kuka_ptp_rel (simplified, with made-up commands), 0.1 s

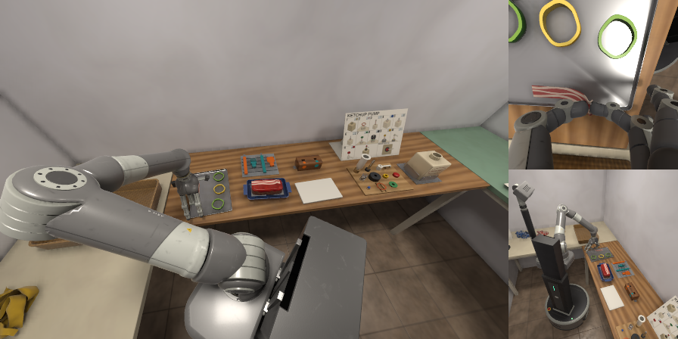R joints -27 51 -65 121 46 61 139, 473 -192 50, 0 0 -100, -64 76 0, 0, tips 0 -20 158, 30 100 173, 0 4 160, -30 102 173. Torso joints 755. Base. Head -62 48. Camera -23 87 803, 31 -59 -74, -88 -47 0

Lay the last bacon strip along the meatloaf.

PTP_REL {A1 1.31, A2 -0.02, A3 -0.59, A4 -2.53, A5 -2.33, A6 2.08, A7 0.42}
GRIP(0.1)
